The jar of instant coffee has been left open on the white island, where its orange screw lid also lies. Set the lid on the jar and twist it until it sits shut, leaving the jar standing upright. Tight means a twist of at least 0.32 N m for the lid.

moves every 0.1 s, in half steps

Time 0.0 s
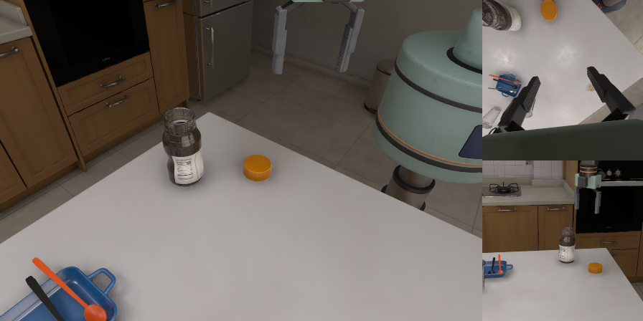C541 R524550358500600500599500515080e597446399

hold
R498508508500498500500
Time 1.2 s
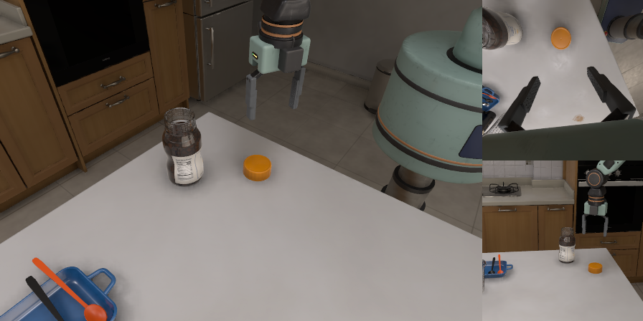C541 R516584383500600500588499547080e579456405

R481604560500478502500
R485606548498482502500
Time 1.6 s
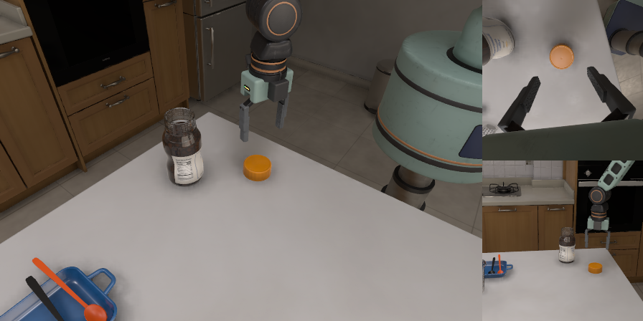C541 R513603391501600500583500556080e568466408

R496566510
R500540500
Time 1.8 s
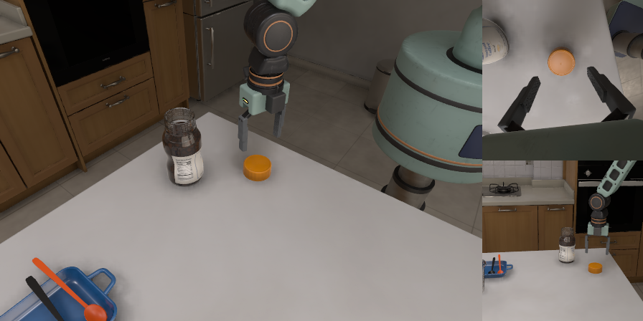C541 R513609392500600500582500557080e564470408

R500518500
hold
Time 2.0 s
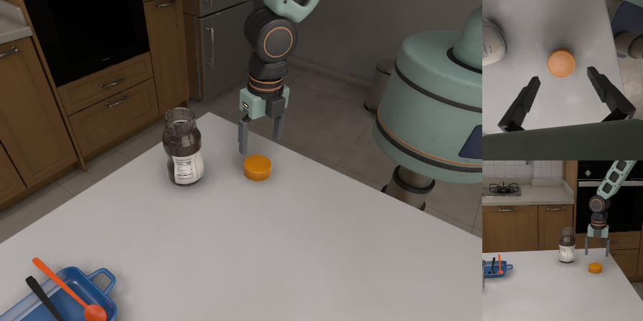C541 R513611392500600500582500557080e563472407

hold
hold
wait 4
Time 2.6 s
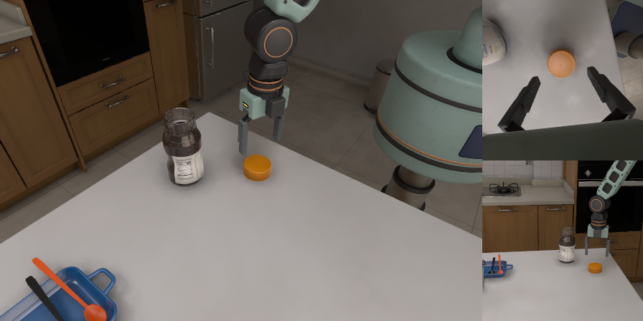C541 R513610392500600500582500557080e563472407

R500514500
R498528498
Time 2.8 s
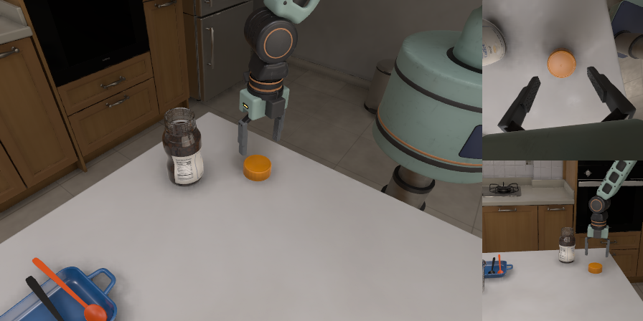C541 R513612392500600500582500557080e563472407

R498548498
R498560498
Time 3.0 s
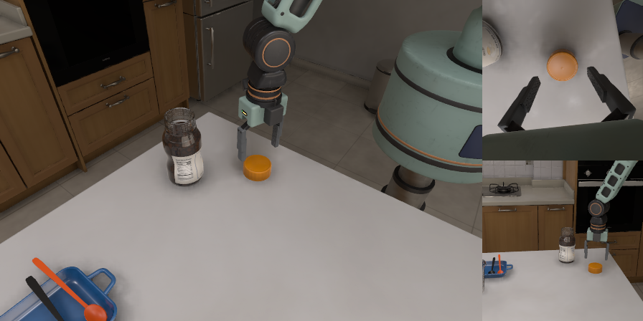C541 R512615391500600500582500557080e561475407

R500562498
R500558498
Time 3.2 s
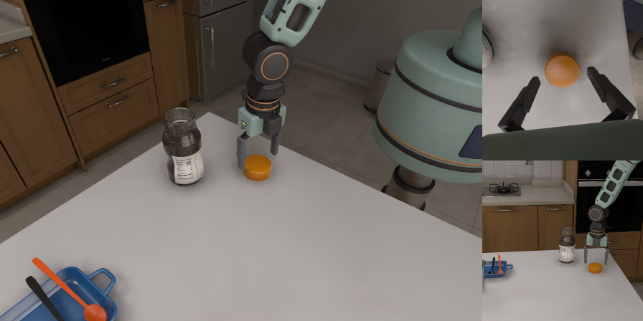C541 R512622391500600500582500557080e559479406

R500548500
R500538500
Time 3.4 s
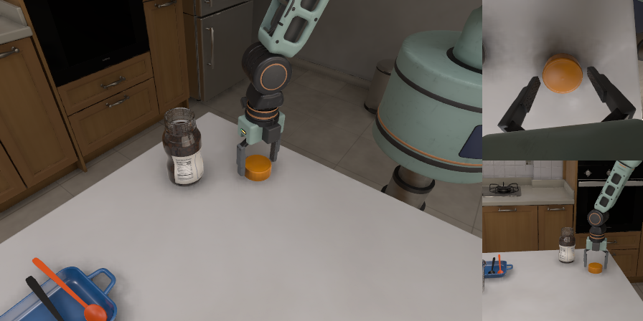C541 R512625391500600500582500557080e557483405

R500522500
hold
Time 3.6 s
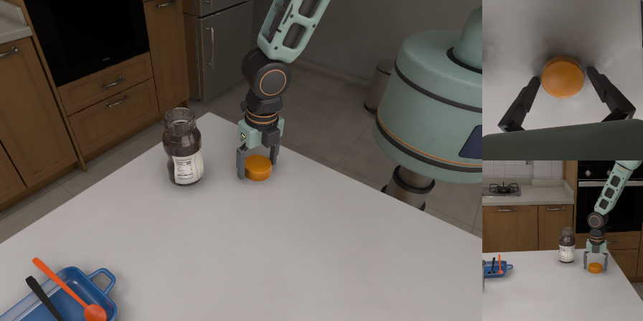C541 R512628391500600500582500557080e556485405

hold
R500498502500500500474
hold
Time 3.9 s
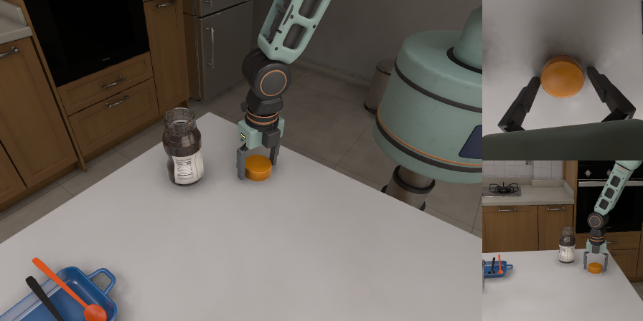C541 R512628391500600500582500557080e556485405

hold
hold
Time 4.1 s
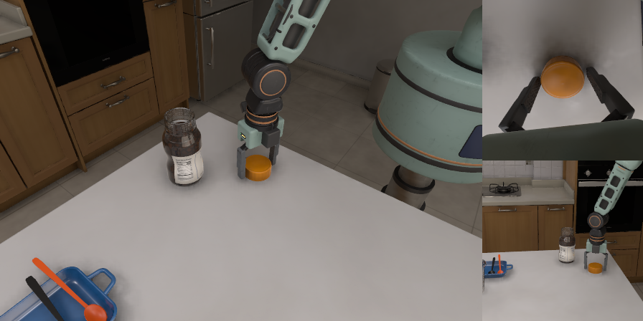C541 R512628391500600500582500557069e556485405

hold
hold
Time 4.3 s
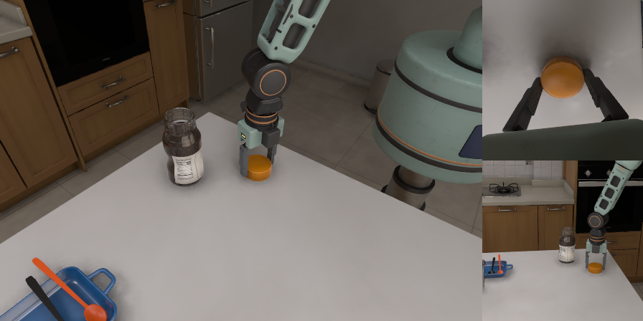C541 R512628391500600500582500557064e556485405

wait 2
R500478500
R496454498500498500500
